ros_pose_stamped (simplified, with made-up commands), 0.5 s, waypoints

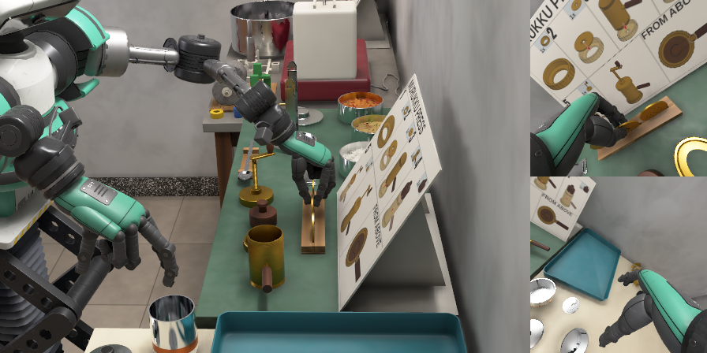R 416 -427 241, 0 0 -100, 100 0 0, 96, tips 15 -12 123, 24 105 124, 6 106 125, -10 40 66, -21 39 60. L 569 130 59, 0 0 -100, -99 -15 0, 1, tips 15 -38 125, 24 -53 126, 6 -54 125, -10 -40 66, -21 -39 60. Camera 792 -1240 803, -20 87 -45, 98 20 -4
right_pose: {position: {x: 0.4163, y: -0.4267, z: 0.2413}, orientation: {x: -0.707, y: -0.708, z: 0.000, w: 0.000}}
right_gripper: {position: 0.0960}
right_thumb: {thumb_x: 0.0151, thumb_y: -0.0123, thumb_z: 0.1230}
right_index: {index_x: 0.0239, index_y: 0.1054, index_z: 0.1244}
right_middle: {middle_x: 0.0059, middle_y: 0.1063, middle_z: 0.1253}
right_ring: {ring_x: -0.0097, ring_y: 0.0403, ring_z: 0.0662}
right_little: {little_x: -0.0213, little_y: 0.0389, little_z: 0.0597}
left_pose: {position: {x: 0.5690, y: 0.1302, z: 0.0588}, orientation: {x: 0.759, y: -0.651, z: -0.002, w: 0.002}}
left_gripper: {position: 0.0008}
left_thumb: {thumb_x: 0.0153, thumb_y: -0.0376, thumb_z: 0.1249}
left_index: {index_x: 0.0244, index_y: -0.0529, index_z: 0.1263}
left_middle: {middle_x: 0.0061, middle_y: -0.0540, middle_z: 0.1253}
left_ring: {ring_x: -0.0096, ring_y: -0.0400, ring_z: 0.0659}
left_little: {little_x: -0.0214, little_y: -0.0387, little_z: 0.0598}

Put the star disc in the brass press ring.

right_pose: {position: {x: 0.4165, y: -0.4265, z: 0.2413}, orientation: {x: -0.709, y: -0.705, z: 0.000, w: 0.000}}
right_thumb: {thumb_x: 0.0149, thumb_y: -0.0120, thumb_z: 0.1231}
right_index: {index_x: 0.0226, index_y: 0.1057, index_z: 0.1242}
right_middle: {middle_x: 0.0054, middle_y: 0.1063, middle_z: 0.1253}
right_ring: {ring_x: -0.0097, ring_y: 0.0395, ring_z: 0.0670}
right_little: {little_x: -0.0212, little_y: 0.0391, little_z: 0.0597}
left_pose: {position: {x: 0.5526, y: 0.1115, z: 0.0838}, orientation: {x: 0.766, y: -0.640, z: 0.041, w: -0.055}}
left_gripper: {position: 0.0000}
left_thumb: {thumb_x: 0.0167, thumb_y: -0.0532, thumb_z: 0.1188}
left_index: {index_x: 0.0223, index_y: -0.0463, index_z: 0.1228}
left_middle: {middle_x: 0.0061, middle_y: -0.0494, middle_z: 0.1223}
left_ring: {ring_x: -0.0096, ring_y: -0.0400, ring_z: 0.0612}
left_little: {little_x: -0.0202, little_y: -0.0395, little_z: 0.0551}
